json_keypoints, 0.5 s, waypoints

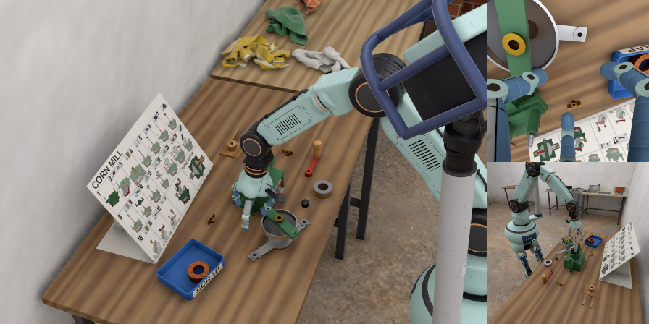R 482 211 925, 6 11 -99, 49 86 13, 76, tips 0 -36 147, 44 25 147, -44 25 147. Base. Camera -318 901 2075, 56 -48 -67, -68 -73 -6
{"arm": {"points": [475.2, 197.2, 1044.1, 459.0, 169.7, 918.9, 505.8, 252.1, 931.2], "thumb": [0.0, -36.1, 146.7], "index": [44.1, 24.8, 146.8], "middle": [-44.1, 25.0, 146.7]}, "base": [0.0, 0.0, 0.000]}

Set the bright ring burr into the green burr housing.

{"arm": {"points": [485.1, 47.6, 1036.4, 488.2, 23.3, 909.6, 473.2, 115.9, 927.4], "thumb": [0.0, -35.9, 146.7], "index": [44.1, 24.9, 146.8], "middle": [-44.2, 25.1, 146.6]}}
